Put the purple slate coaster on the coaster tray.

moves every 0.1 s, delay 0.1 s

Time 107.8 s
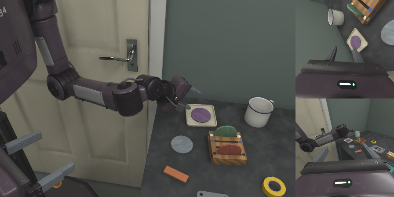C542 R455616338566516573575498433110e339623307 L542656420571558540449582472050e433644425

hold
hold
hold
hold
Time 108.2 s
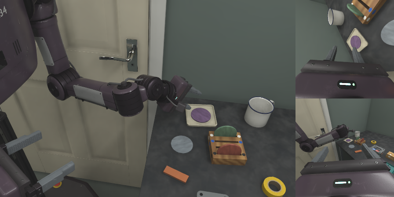C542 R455616338566516573575498433110e339623307 L542656420571558540450582472050e433644425

hold
hold
hold
hold
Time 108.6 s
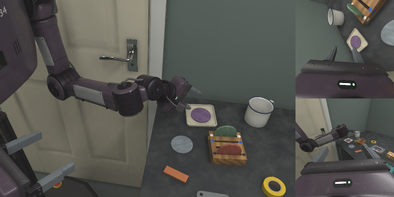C542 R455616338566516573575498433110e339623307 L542656420571558540450582472050e433644425

done
